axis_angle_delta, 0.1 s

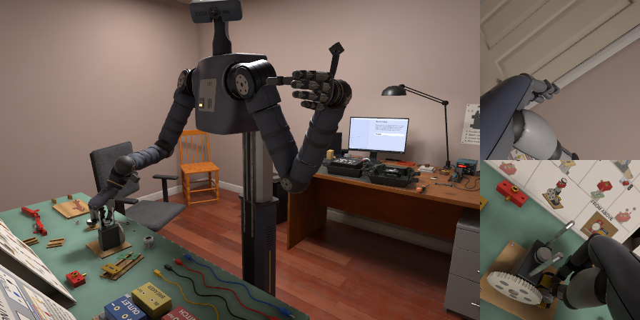R 494 -99 923, 1 1 -100, 97 23 1, 0, tips 14 39 125, 17 51 126, 6 44 72, -9 40 64, -21 39 58. L 232 534 1398, 95 -29 9, -29 -96 -1, 96, tips 15 12 123, 21 -106 124, 4 -106 125, -13 -107 122, -28 -104 102. Base. Camera 637 978 1383, -54 -81 -23, -83 56 -2

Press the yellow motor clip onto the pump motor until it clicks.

right position: 0.0 -0.1 -1.0; rotation: -0.53 0.85 -0.03 0.8; thumb: 0.2 1.3 -0.5; index: 0.2 -1.2 -0.5; middle: 0.0 0.0 -0.3; ring: 0.0 0.0 -0.3; little: 0.1 0.0 -0.2
left position: 0.4 0.0 0.0; rotation: 0.01 1.00 -0.01 0.2
base: 0.0 0.0 0.0
